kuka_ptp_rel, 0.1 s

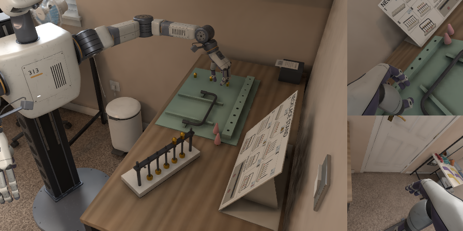R joints 91 71 -69 134 -112 103 -100, 443 -299 241, 0 0 -100, 91 -41 0, 96, tips 15 -12 123, 21 106 124, 4 106 125, -13 107 122, -28 104 102. L joints 126 101 -120 88 90 -58 -11, 450 636 124, 0 0 -100, -100 -5 0, 26, tips 15 -26 124, 23 -67 125, 6 -67 125, -10 -41 66, -21 -39 60. Torso joints 634. Base. Camera 1135 -402 897, -54 57 -62, 73 68 -1

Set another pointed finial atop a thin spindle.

L: PTP_REL {A1 -0.32, A2 -0.46, A3 -0.21, A4 -4.78, A5 3.36, A6 0.17, A7 -4.70}
L: GRIP(25.8)
